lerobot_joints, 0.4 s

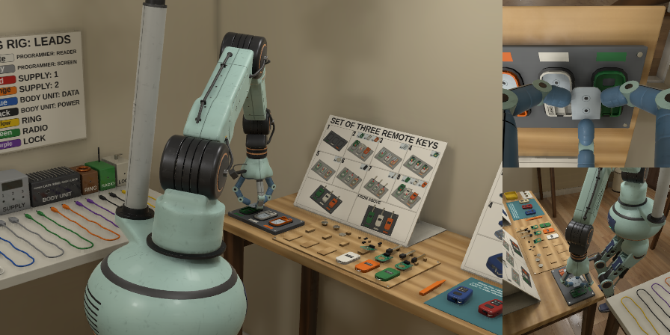R joints -53 51 81 -9 44 -19, 339 471 33, 1 -1 -100, 21 98 -1, 34, tips 0 -25 132, 21 12 133, -22 12 133. Torso joints 287. Base. Camera -509 -1327 770, 40 87 -30, 91 -41 2
{"j1.pos": -52.5, "j2.pos": 51.0, "j3.pos": 81.4, "j4.pos": -8.9, "j5.pos": 43.8, "j6.pos": -19.3, "grip.pos": 24, "thumb_x.pos": 0.0, "thumb_y.pos": -25.4, "thumb_z.pos": 132.4, "index_x.pos": 21.4, "index_y.pos": 12.3, "index_z.pos": 132.9, "middle_x.pos": -21.6, "middle_y.pos": 12.3, "middle_z.pos": 132.7, "t1.pos": 286.7, "forward.pos": 0.0, "left.pos": 0.0, "turn_left.pos": 0.0}

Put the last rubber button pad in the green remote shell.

{"j1.pos": -54.5, "j2.pos": 53.9, "j3.pos": 78.0, "j4.pos": -8.6, "j5.pos": 44.1, "j6.pos": -17.6, "grip.pos": 22, "thumb_x.pos": 0.0, "thumb_y.pos": -24.6, "thumb_z.pos": 132.5, "index_x.pos": 19.7, "index_y.pos": 10.9, "index_z.pos": 131.3, "middle_x.pos": -20.1, "middle_y.pos": 11.6, "middle_z.pos": 132.3, "t1.pos": 286.7, "forward.pos": 0.0, "left.pos": -0.1, "turn_left.pos": 0.0}
